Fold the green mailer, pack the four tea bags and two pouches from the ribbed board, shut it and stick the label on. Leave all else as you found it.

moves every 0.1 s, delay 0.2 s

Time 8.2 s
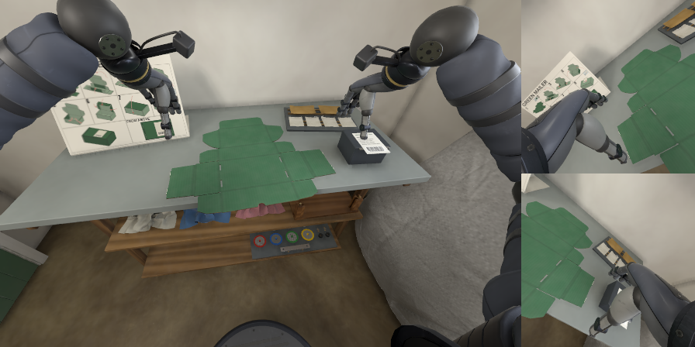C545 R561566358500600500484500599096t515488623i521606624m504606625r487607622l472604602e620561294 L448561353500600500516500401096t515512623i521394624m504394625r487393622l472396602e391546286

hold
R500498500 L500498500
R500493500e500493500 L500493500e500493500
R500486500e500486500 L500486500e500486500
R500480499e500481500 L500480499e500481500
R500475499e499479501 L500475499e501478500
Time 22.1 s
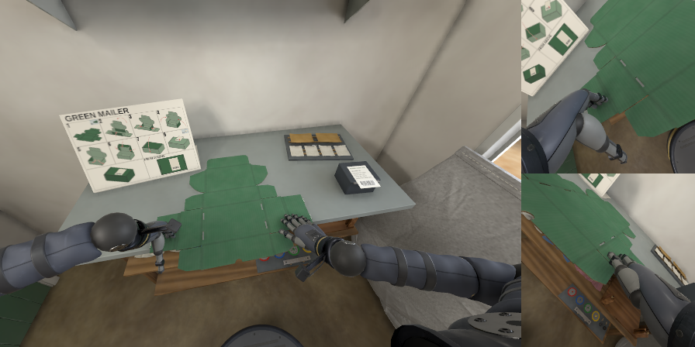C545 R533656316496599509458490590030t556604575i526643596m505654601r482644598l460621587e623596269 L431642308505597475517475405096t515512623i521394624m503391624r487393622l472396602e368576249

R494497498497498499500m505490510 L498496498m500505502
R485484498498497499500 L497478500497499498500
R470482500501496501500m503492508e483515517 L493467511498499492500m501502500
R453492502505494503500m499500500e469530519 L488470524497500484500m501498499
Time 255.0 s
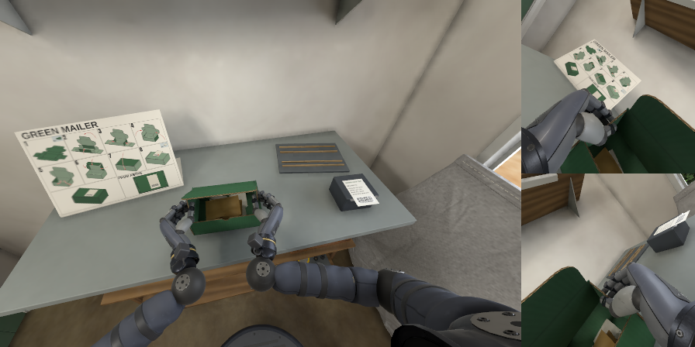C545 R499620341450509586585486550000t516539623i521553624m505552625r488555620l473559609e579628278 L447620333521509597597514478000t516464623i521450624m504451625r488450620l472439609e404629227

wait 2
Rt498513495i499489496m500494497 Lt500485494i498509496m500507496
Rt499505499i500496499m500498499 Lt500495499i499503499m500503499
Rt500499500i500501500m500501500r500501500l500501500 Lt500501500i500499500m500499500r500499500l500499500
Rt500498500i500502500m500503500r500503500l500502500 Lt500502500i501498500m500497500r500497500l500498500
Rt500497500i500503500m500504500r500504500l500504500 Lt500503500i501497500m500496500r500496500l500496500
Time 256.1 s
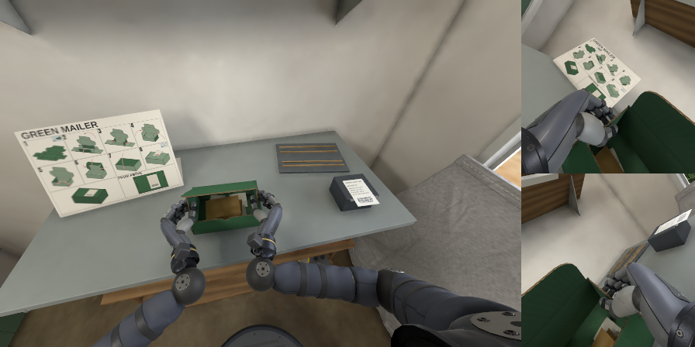C545 R499621341449509586585486552010t516534624i521560625m505558626r488561620l473564609e579628277 L447620333522510597596514477010t517469624i523443625m504445625r488445620l472434609e404628227

Ri500504501m499506501 Lt499525500i498472499m500479499r500474501l499476496
Ri500499501 Li499483500m499486499l501485496
Ri500497501m500499500 Lt500507499i500493500r500486499l502495498
Ri500498500 Ll501500500
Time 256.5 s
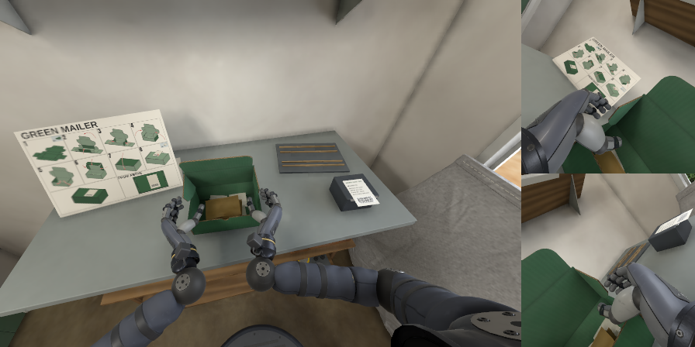C545 R498621341449510585584486552033t515524624i521573625m504571625r487571622l472573609e579628277 L448621333523510597596514476072t515497625i521409625m505412625r488415622l471406607e404628227

hold
R501499498 L499500497
R503496485500500498500 L495498484500501501500
R502491472499499495500e504505485 L488496473500503502500
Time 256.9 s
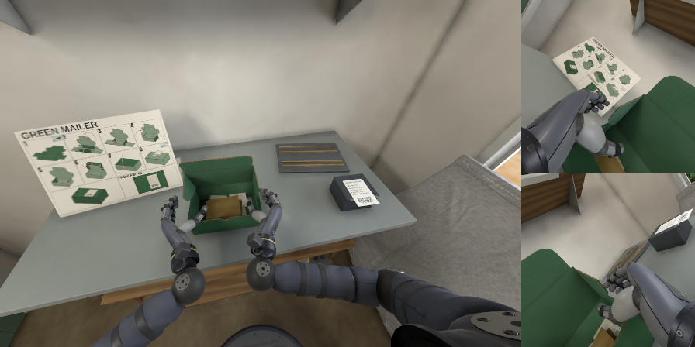C545 R498621341449510585584486552031t515524624i521570625m504570625r487571622l472573609e579628277 L448621333523510597596514476080t515500624i521406625m504406625r488405621l472404606e404628227

R495481473499497486500e500506487 L469491481500510508500
R488473481499495478500 L453487498500518513500
R484473489499495475500 L455488512498522516500
R484474492499495476500 L465490519498522516500e465452488
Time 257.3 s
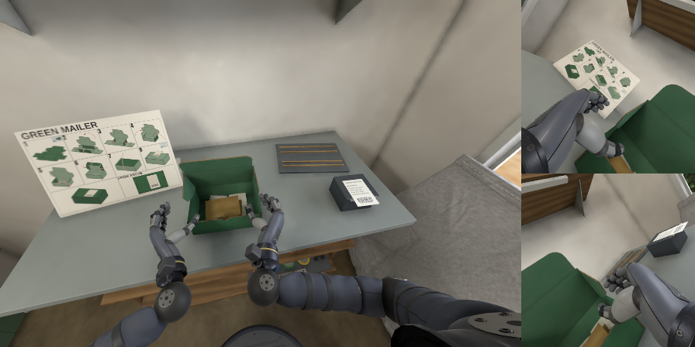C545 R497615332448518584580474555031t515524624i521570625m504570625r487571622l472573609e579629274 L438618326532512594592522466080t515500624i521406625m504406625r488405621l472404607e384613219

R485473491499495476500 L475491522499522517500e488479482
R484471489499494475500 L483492524499524519500e500497488
R483471491499494474500e474499512 L486492526499524519500e508512499
R483473496498494475500e471499510 L487496527498523518500e518527509
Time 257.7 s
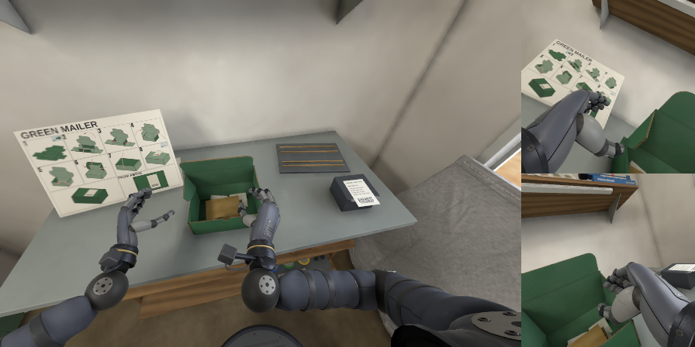C545 R491604326453539579561450561031t515524624i521570625m504570625r487571622l472573609e571627281 L426614333557526578567541438080t515500624i521406625m504406625r488405621l472404607e375600214

R483474500498495475500e469493518 L489498527497522518500e517527523
R483472502499494474500e467485527 L495495527499524519500e507512539
R482471503499494473500e465479530 L500497529498526520500
R481470505499494472500e462474531 L505498529498527520500
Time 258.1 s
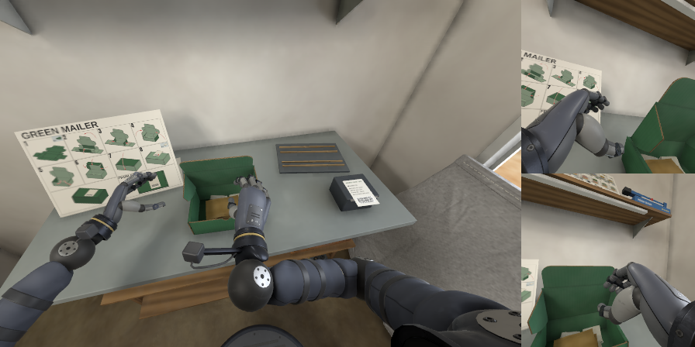C545 R484593325465557574533433567031t515524624i521570625m504570625r487571622l472573609e558625289 L422613344571546554528552419080t515500624i521406625m504406625r488405621l472404607e381608224

R481472505499494472500e464471528 L510500529498527521500
R485482507499495478500e475477520 L516502528498527521500
R490493508499496485500e488485512 L521501527499527521500
R495499506499498492500 L524503526499527521500
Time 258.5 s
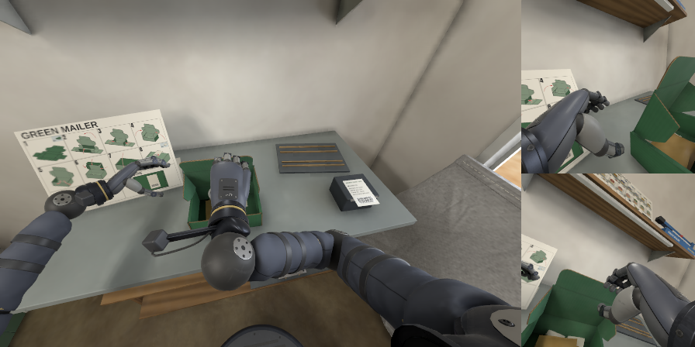C545 R477581326484569571498428569031t515524624i521570625m504570625r487571622l472573609e544614300 L425614355569568523478551417080t515500624i521406625m504406625r488405621l472404607e383604251

L525504526498527521500
L529508522498527521500
L534512518498527521500
R501500500 L540519511498526521500
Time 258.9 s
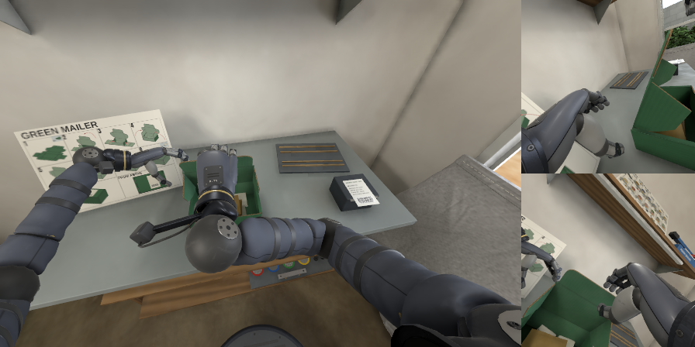C545 R474580328490571570489430570031t515524624i521570625m504570625r487571622l472573609e542612302 L434616366549587496433535435080t515500624i521406625m504406625r488405621l472404607e395592279

L544524506499525520500
L539523502499521517500
L531519499499516513500
L519516493500510507500
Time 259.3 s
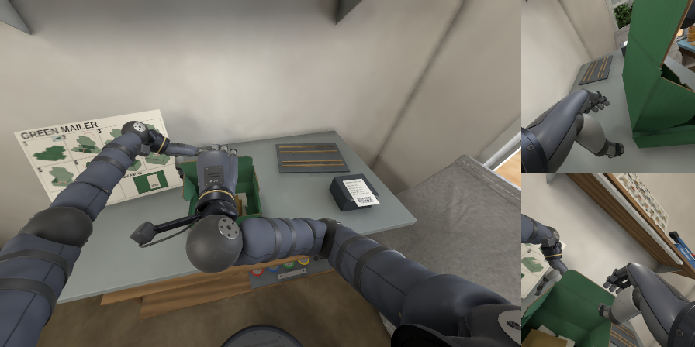C545 R475580329489571570489430570031t515524624i521570625m504570625r487571622l472573609e542612302 L450626369516597481406509467080t515500624i521406625m504405625r488405621l472404607e415582297

L509514488500504503500
L502509490500501501500
hold
hold
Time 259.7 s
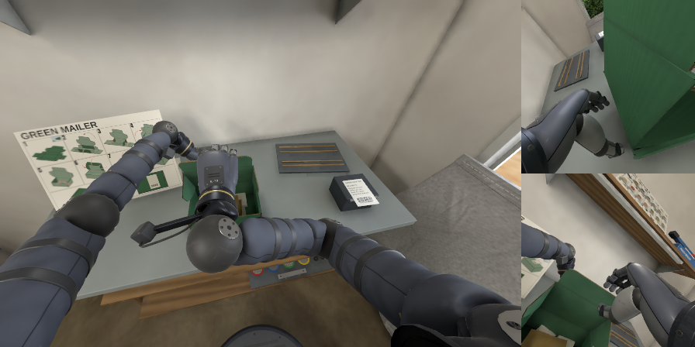C545 R475580329489571570489430570031t515524624i521570625m504570625r487571622l472573609e542612302 L457632366504598479402499479080t515500624i521406625m504405625r488405621l472404607e417584297

hold
hold
hold
R499500499
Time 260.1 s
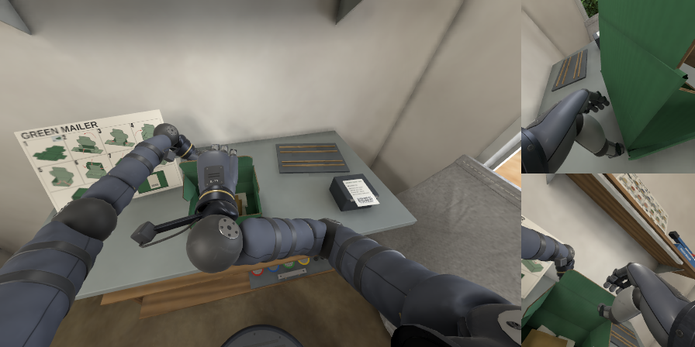C545 R475580329489571570489430570031t515524624i521570625m504570625r487571622l472573609e542612302 L457633365504598479402499479080t515500624i521406625m504405625r488405621l472404607e417584297

hold
L500499500
hold
hold
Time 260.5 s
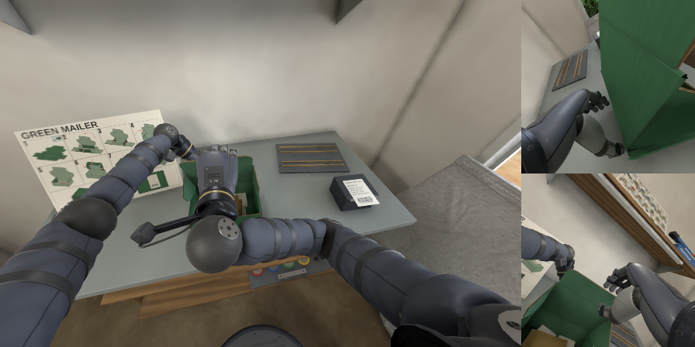C545 R474580328489571570489430570031t515524624i521570625m504570625r487571622l472573609e542612302 L457632365504598479402499479080t515500624i521406625m504405625r488405621l472404607e417584297

L500500500
R499499504497500499500t500503500i500495500m500495500r500495500l500495501
R498497512491500499500e493492505 L500500499
R496495520487500498500t500503501i500495500m500495500r500495500l500495500e492482513 L500500498
R495496526484500497500t500503501i500495500m500495500r500495500l500495500e494474519
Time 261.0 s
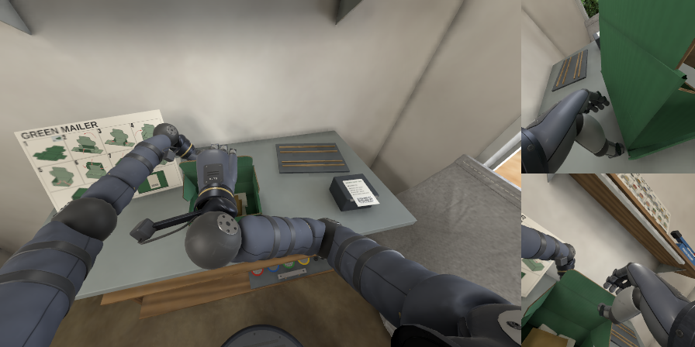C545 R474580331490575565489434574026t515526624i521567625m504567625r487567622l472569609e541610303 L457632365504598479402499479080t515500624i521406625m504405625r488405621l472404607e417584297

R496501525484500498500t500504500i500495500m500495500r500495500l500495500e497478515
R497508520487501498500t500505500i500495500m500495500r500494500l500495500e499491506
R498514515491500499500t500505500i500495500m500495500r500494500l500494500
R498518512494500499500t500505500i500495500m500495500r500494500l500494500
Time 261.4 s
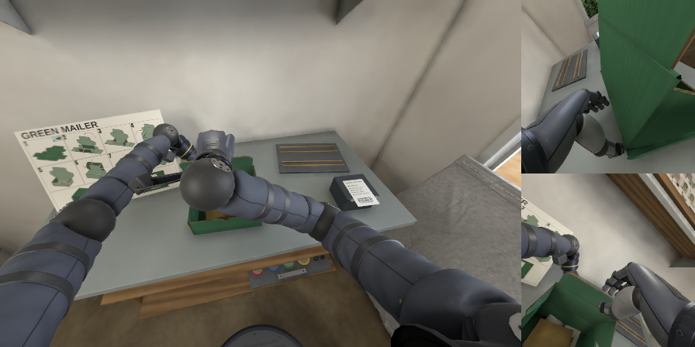C545 R472582340493588547487453587016t515530624i521561625m504561625r487561622l472563609e539603308 L457633365504598479402499479080t515500624i521406625m504405625r488405621l472404607e417585296

R499515508t500505500i500494500m500495500r500494500l500494500
R500507504499500500500t500505500i500494500m500495500r500494500l500494500
Rt500505500i500494500m500495500r500499500l500495500
Rt500506500m500496500
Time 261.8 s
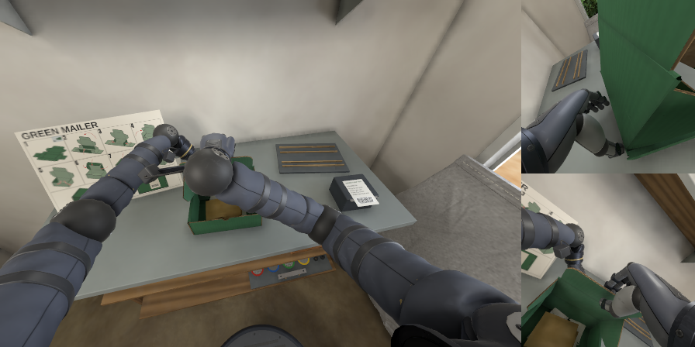C545 R472588344494591541487458590003t515536625i521554626m504555626r487554622l472556609e540605307 L457633365504598479402499479080t515500624i521406625m504405625r488405621l472404607e417585296

R501501498504500500500t500506498i500496498m500498499r500498499l500495500
R501502496510500501500t502518492i499489495m500495496r501497499
R501503495516500503500t503529486i498483492m501492495r501496498l501496499
R501504493520500504500t504533483i498482491m501491495r501496498
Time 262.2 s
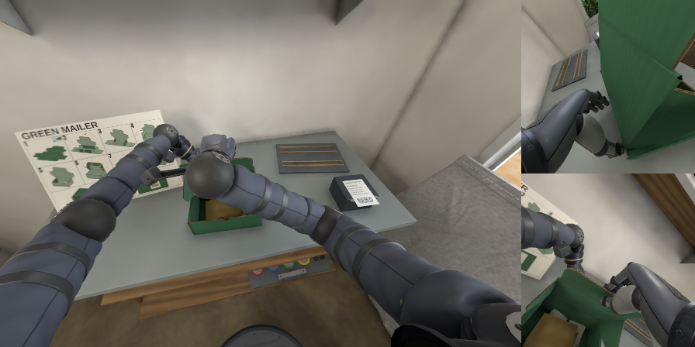C545 R472588343494588547487452587000t515538625i521552626m504552625r487552622l472551610e542606306 L457633365504598479402499479080t515500624i521406625m504405625r488405621l472404607e417585296

R501506492522500504500
R501506492523500504500r500498499
R501507492523500504500l501497499
R501508493523501504500
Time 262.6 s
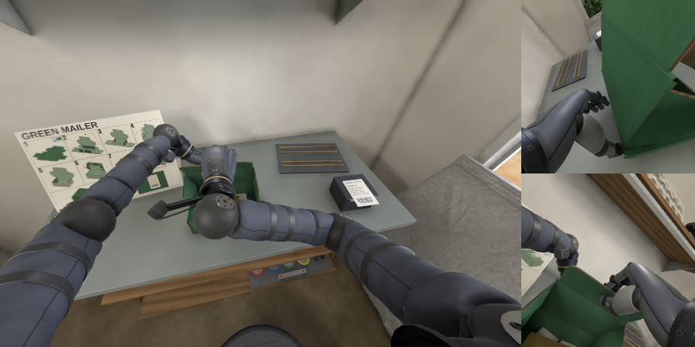C545 R472589341490568572489427567000t516539624i522551625m504551625r488552621l472552610e551611304 L457633365504598479402499479080t515500624i521406625m504405625r488405621l472404607e417585296

R501510493523501505500
R501511493523500505500i497482491m500492496l502494498
R502512493523500505500 Lt501501501
R502514493523500505500e508504497
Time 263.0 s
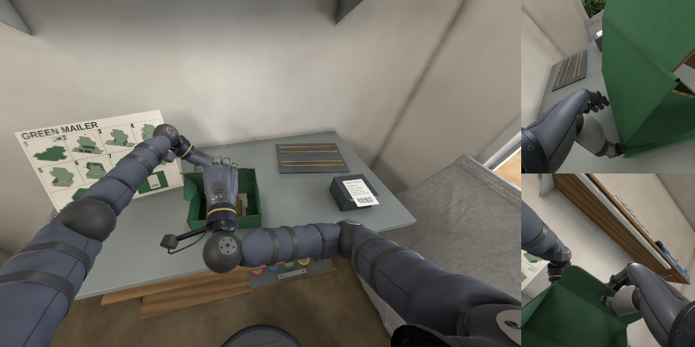C545 R473591339487540591493408539000t516539624i522551625m504552625r487552621l472554610e558614301 L457633365504598479402499479080t514500624i521406625m504405625r488405621l472404607e417585297

R501517493523500505500e504503498
R501520493523500505500e500504496
R502522493521500504500e497504495
R502522494518500504500e494507493
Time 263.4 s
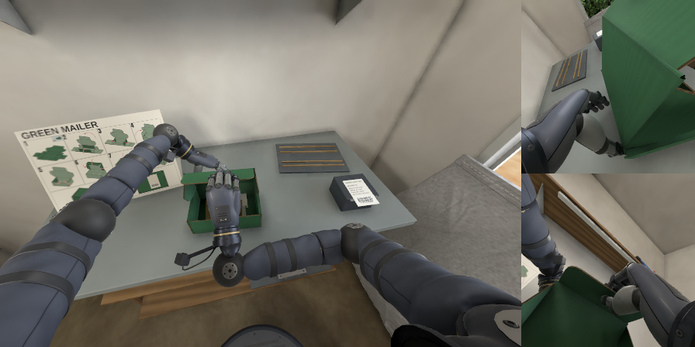C545 R473596335485506599498400506000t515540624i522551625m503552625r487553621l472553610e561615300 L457632365504598479402499479081t515501625i521406625m504405625r488405621l472404607e417585297

R501518496513500503500e494509491
R501511498506500502500
hold
hold
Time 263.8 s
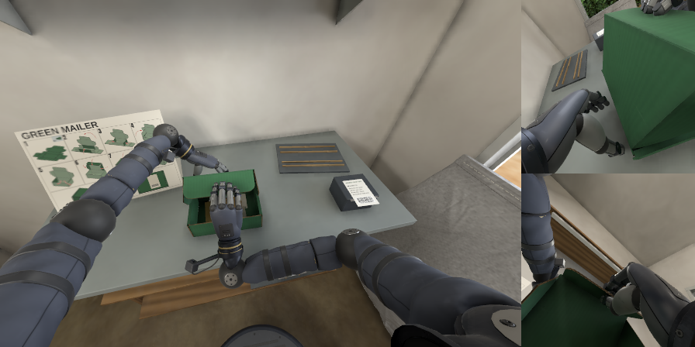C545 R473602333485486598501401486000t515539624i522551625m503552625r488552621l472550609e559618297 L457633365504598479402499479081t515501625i521406625m504405625r488405621l472404607e417585296

hold
hold
hold
hold
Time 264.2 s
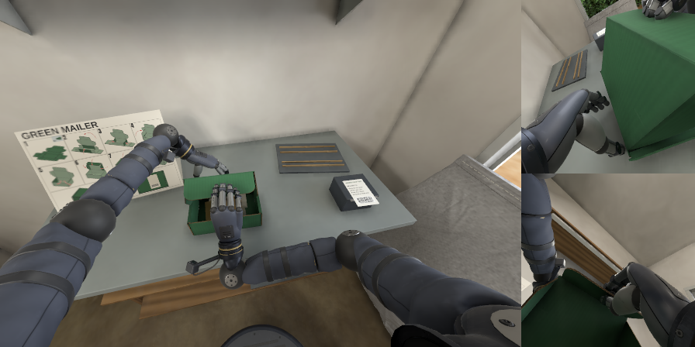C545 R473603333485486598501401486000t515539624i522551625m503552625r488552621l472550609e559618297 L457633365504598479402499479081t515501625i521406625m504405625r488405621l472404607e417585297

R500517502496501500500t503523490i498487494m501494497r500498499l502498499 L501498500501501506500
R500531501492501500500t501507498i499496499m500498499r500499500l500499500 L503495500502501512500
R501527499488500499500t500499500i500501500m500501500r500501500l500502500 L505493500503500515500
R501517499483500497500t500498500i500500499m500500499r500502500 L505493499503500517500t501500499
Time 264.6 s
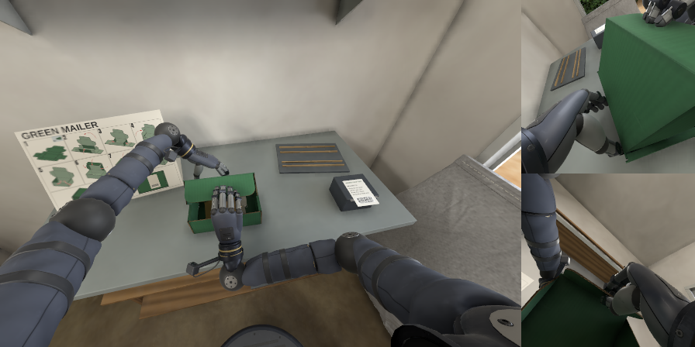C545 R473608333485490598501400490000t515539624i522554626m503555626r487553621l473549609e559620295 L457632365495598481403491479081t514501625i520406625m504405625r488405621l472404607e416583297

R502510500480501497500t500498499i500499498m500499498r500502499l500505500 L505494500503501517500t503500499
R502508499479501497500t500499499i500500498m500499498r500504500l500505500e506504495 L506495500503501516500i503499501
R501506498479500497500t500492499i500510499m500508499r500510500l499517500 L505496498503500513500t501500500i503500501
R501506498479500497500t500483499i500519498m501516499r501518500l499522500 L505498497502498510500t500500501
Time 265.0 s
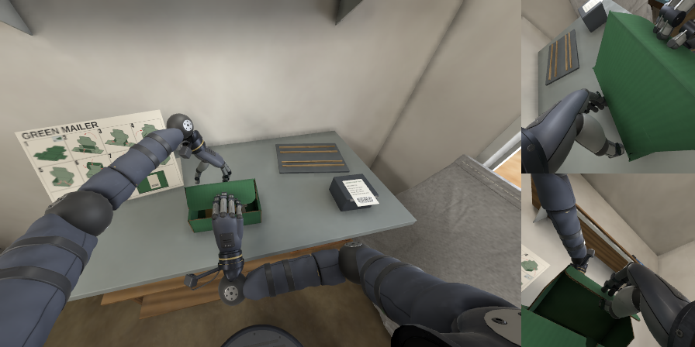C545 R474613330486515598498401515015t515530625i522560626m503562626r487557621l473554609e561623291 L458629366471595486408469478080t516501624i519406625m504406625r488405621l472404607e417579299

R501507497479500497500t500473498i500526498m501521498r501521500l499525501 L504499496501496509500i504500500
R501507496480500497500t500484499i498524497m502518498l500519500 L505498495501494510500
R501508497483500497500t500494500i499509500m502517498r500511500l501511499 L506498495501491512500i504499500
R500509499487500498500i499499501r500506500l501505499e498501498 L507498495499488512500
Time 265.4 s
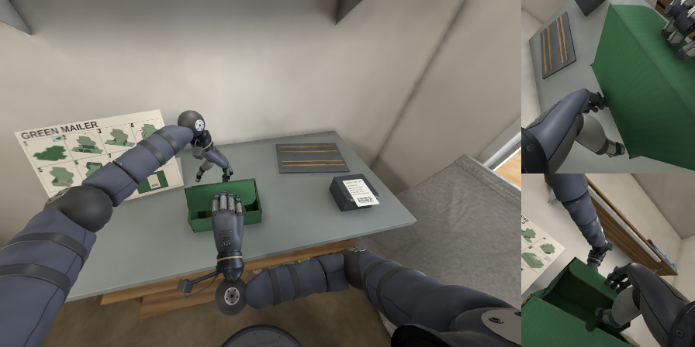C545 R474617327486543589494410542062t515507624i522586624m504584623r488579622l472582610e562625288 L459627365458590487415456471080t515501625i520407626m504405625r488405621l472404607e418577299

R500510501491500499500t500502501i500495502m501506500r500503500 L507499495498485511500i503499500
R500509502494501499500i500494501m499495502r500501500 L507499496497484510500
R500509502495501499500i501491501m499491502 L506499496496483508500
R500509503495500499500i501491501m499492502r500499500 L506499496496483507500
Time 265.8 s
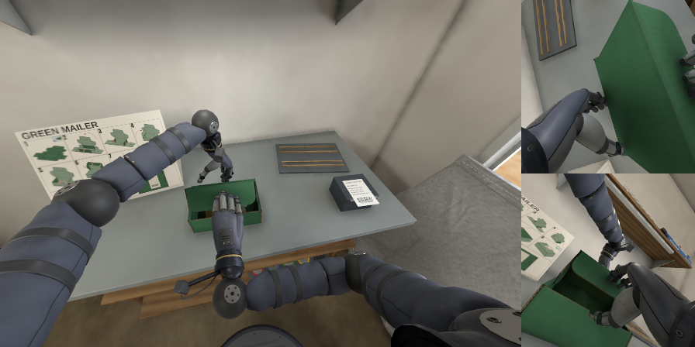C545 R474620326487554583492416554067t515509625i521590625m505593623r488585622l472587609e562626287 L460626363448582475432443455080t515501625i521406626m504406625r488405621l472404607e423575302

R501511504495500498500i501491501m499495501r500499500 L506500497496483505500
R500513503495500498500i501492501 L506500497497483503500e514509500
R500515503495501499500m500499500 L507501496500489499500e511528495
R500515503496501499500 L501502495503494496500e506541489
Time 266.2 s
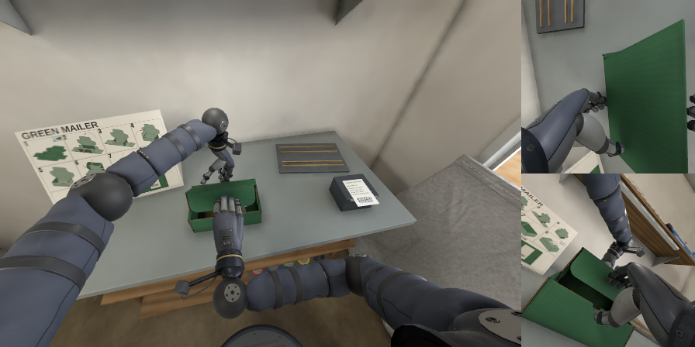C545 R474624326488559580491419558059t515509625i521582626m504584625r488585622l472587609e562626286 L462625361451576459450436441081t515501625i521405625m504406625r488405621l472404607e429575303

R500509502 L497502496503497497500e502529491
Ri500501500 Li501501500m500501500r500502500l500502501
R500502502499500500500i499502500m500501501 L499502499499500500500t500494501i499505501m500503501r500505500l500505502
R500501502i499503500 Lt501487501i499508501m500504500
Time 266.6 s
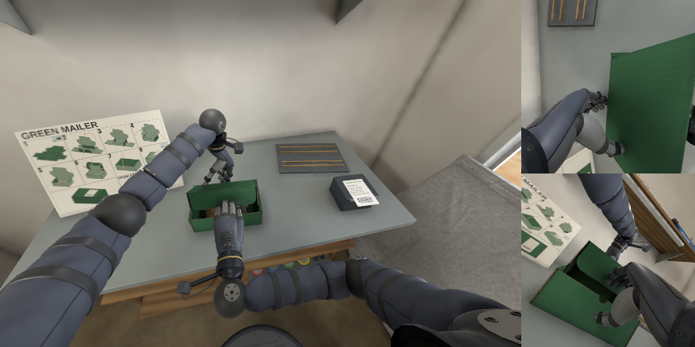C545 R474628326489561578491421560057t515509625i522579626m504584625r488585622l472587609e562627285 L463625360456580459452440436082t515501625i522403625m504406625r488406621l472404607e431586300

Ri499503499 Lt501484501i499509501m500504500
Ri500504499m500501500 Lt502487501
Ri500504499 Lt502493500m500502500r499502500l500502501
Rm500502500 Lt502498499i500505500m500501500r499503500
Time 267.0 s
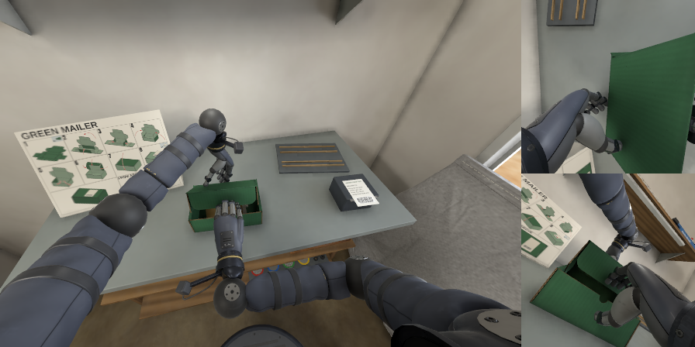C545 R474628326488561578491421561058t515510625i521582625m504584625r488585622l472587609e562627285 L463625360456579458452440436069t513492626i520407626m504410625r488410621l472409608e431585300

Ri500503500 Lt502501499i500503500
Ri500503500 Lt502503500m500499500
Lt503504500i501501500
Lm500498500
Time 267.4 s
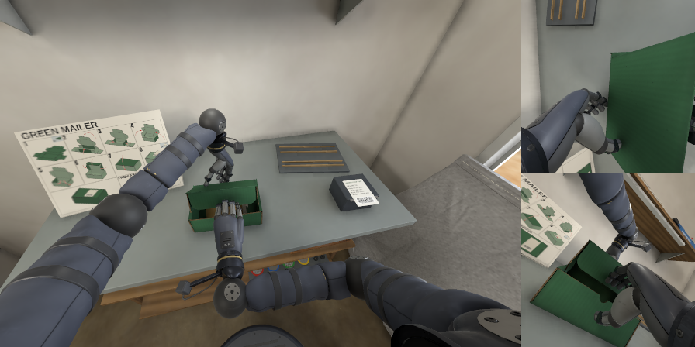C545 R474628326488561578491421561059t515510625i521583625m504585625r488585622l472587609e562627285 L463625360456579458452440436069t513493625i520408625m504411625r487413621l472411609e431585300

Ri500503501 Lt502504500i501500500
hold
R500502502 L500501499501499499500t502503500
R501505504i501503500m500499500 L499502501503497497500
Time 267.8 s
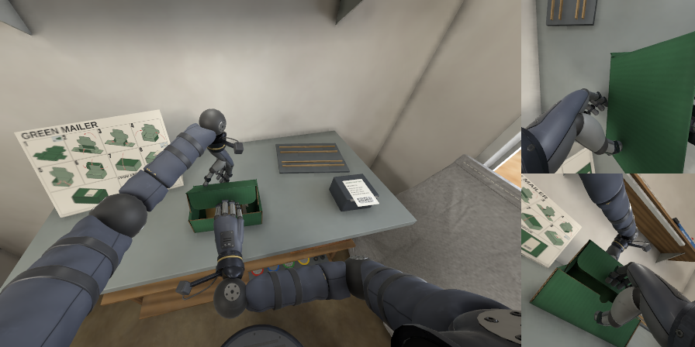C545 R474628326488561578491421561060t515510625i521584626m504585625r488585622l472587609e562627285 L463625360456579458452440436074t513497625i520407625m504409625r487413621l472411609e431586300

R502508503 L499503501505496495500t502502500e497516493
R502511499 L499504499507495494500t502502500i500498500m500497500r500492500l500493497e501530487
R501510495i500500499 L498505496508495493500t503502500e502536483
R501506494 L498506495509495493500l500494498e500533482
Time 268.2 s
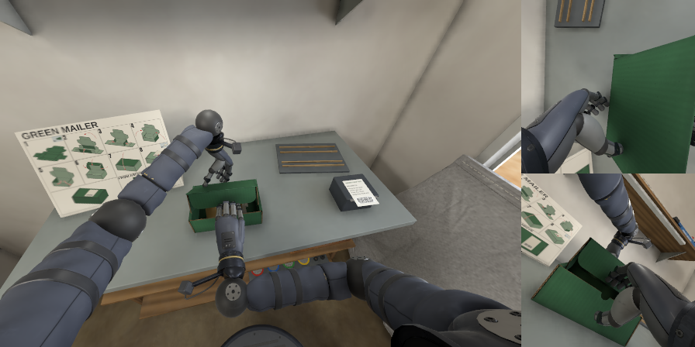C545 R475631326488561578491421561061t515510625i522586626m504585625r488585622l472587609e563627284 L463626361463585462452447430078t512501624i521407625m504408625r487411621l472410609e430592298

R501497490i499500500 L498506495510495493500t505499500m500499500e499531480
R502486484 L498507494511495492500t505495501e501534477
R503477480i500503501 L497509494513495490500t506494501e499536473
R503474478i500502500 L498510495514497490500t506493501e494532471
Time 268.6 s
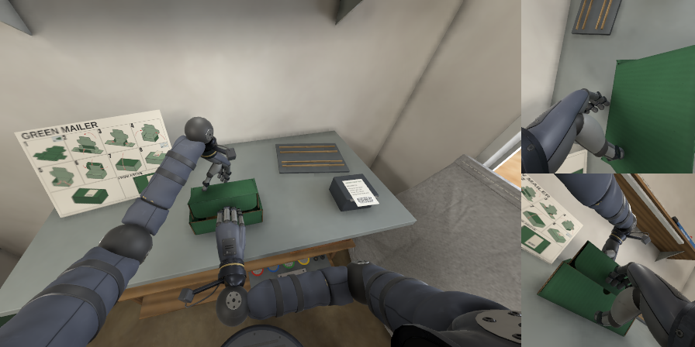C545 R476630322488561578491421561059t515510625i521584625m504585625r488585622l472587609e563628282 L463627360474593472452463420085t512505623i521406625m504406625r487405621l472404607e431605290

R502478481i500499500e494504492 L499508496512500492500t506492501
R501489491e497504492 L500505497507500496500t505492501
Re499502497 Lt504492501
R501500501
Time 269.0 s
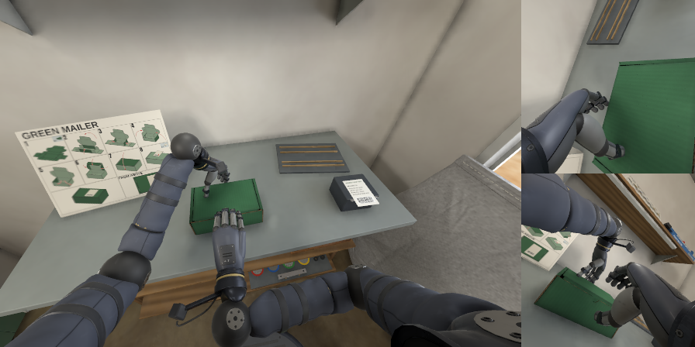C545 R477621314489562578491421561060t515510625i521585625m504585625r488585622l472587609e562630280 L463629359485598487451481415082t515502624i521406625m504406625r487405621l472404607e429614282

L501504501500500499500
Lt504492501
Lt504492502
Lt504491502
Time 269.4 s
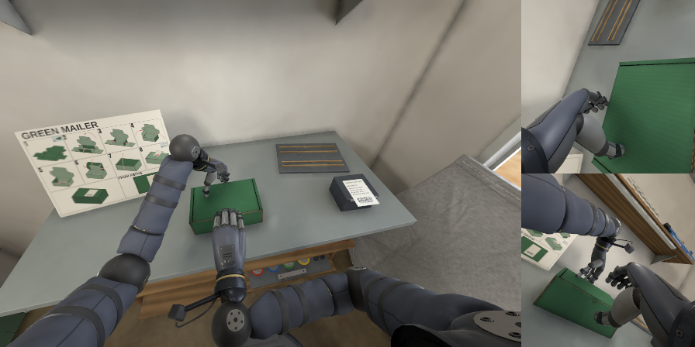C545 R477621314489562578491421561060t515510625i521584625m504585625r488585622l472587609e562630280 L463629359485598487451481415082t515503624i521406625m504406625r487405621l472404607e429614282

hold
R501501502
hold
Lt503491501
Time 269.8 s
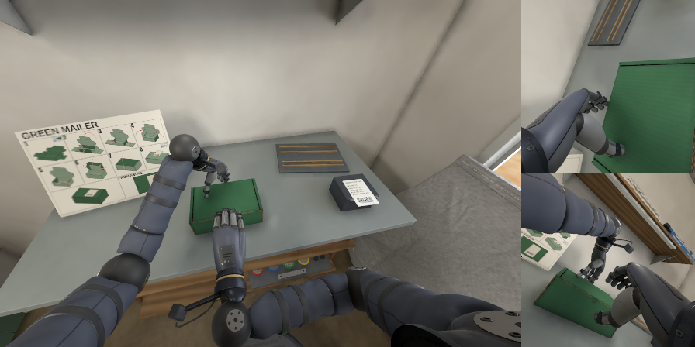C545 R477621314489562578491421561060t515510625i521584625m504585625r488585622l472587609e562630280 L463629359485598487451481415082t515502625i521406625m504406625r487405621l472404607e429614282

Lt503490501
hold
Rt500502500i500497500m500497500r500497500l500497500 L501501500
Rt500511500i500488500m500488500r500488500l500488500 L500489500
R503500501i500488500m500488500r500488500 L497475500
R521501503499500500500t500510500i500493500m500493500r500494500l500491500 L483470497t499501499
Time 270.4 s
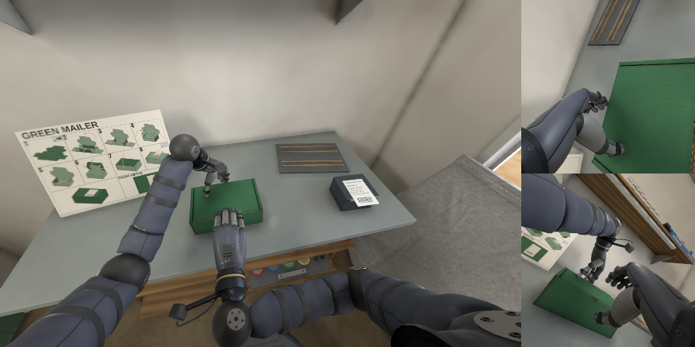C545 R477621315489562578491421561057t515511625i521582625m504583625r488583622l473585609e562630280 L463629358485598487451481415077t517498625i521406625m504406625r487405621l472404607e429613282

R543502506t500503500i500496500m500496500r500496500e545492501 L468473493t497506499e475490501
R555502508499500500500t500503500l500498500e559485501 L462481491t497507499
R557502509498500500500t500506498i500495499m500497499e562479499 L465488492t498505500
R555503511t500502500i500499500m500499500e561474496 L478495495
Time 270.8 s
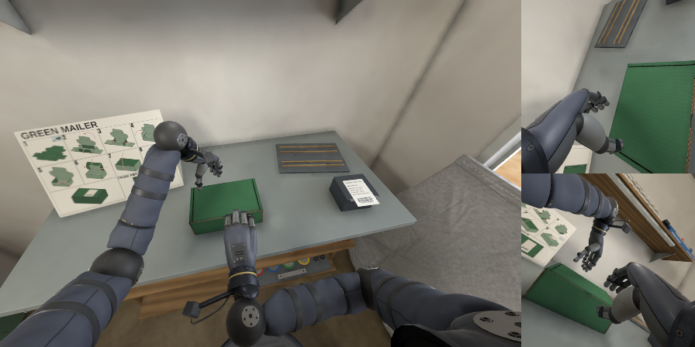C545 R489622316488562577491422562035t515521625i521572626m504572625r488573622l473573609e579626280 L453617357485598488451482415076t516497625i521406625m504406625r487405621l472404607e420609283

R552503515499501499500e557470495 L492499498t500501500
R548503523499501499500e552465497
R546503532498501500500e548460499
R553503534498500500500e551451493
